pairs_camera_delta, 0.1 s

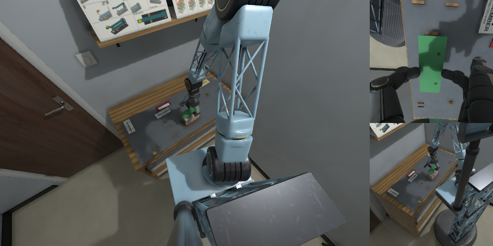R 50 -99 965, 0 50 87, -58 -71 41, 46, tips 0 -37 159, 30 105 173, 0 32 160, -30 97 176. Base. Camera 1736, 0 -50 -86

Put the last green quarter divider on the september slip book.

position x=+1 y=+3 z=+4 grip=-15 thumb thumb_x=+0 thumb_y=+4 thumb_z=-2 index index_x=+0 index_y=+4 index_z=-2 middle middle_x=+0 middle_y=-6 middle_z=-2 ring ring_x=+0 ring_y=+0 ring_z=+0 | base forward=+0 left=+0 turn_left=+0.0
